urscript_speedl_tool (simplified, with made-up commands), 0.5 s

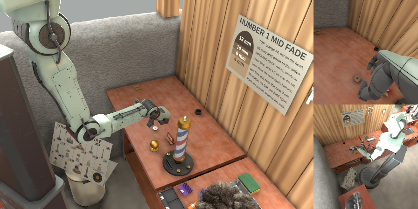R 46 1001 1041, -15 97 17, 77 1 63, 26, tips 22 25 129, 22 88 131, 8 52 90, -13 48 80. Base. Camera 1836, 3 64 77, 100 -5 0

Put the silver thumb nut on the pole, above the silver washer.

speedl(in_tool([-0.008, 0.000, 0.080, 0.01, -0.03, -0.02]), a=5)
rq_move(198)
set_thumb([0.000, 0.000, 0.000])
set_index([0.000, 0.000, 0.000])
set_middle([0.000, 0.000, 0.000])
set_ring([0.000, 0.000, 0.000])
set_base([0.000, 0.000, 0.000])
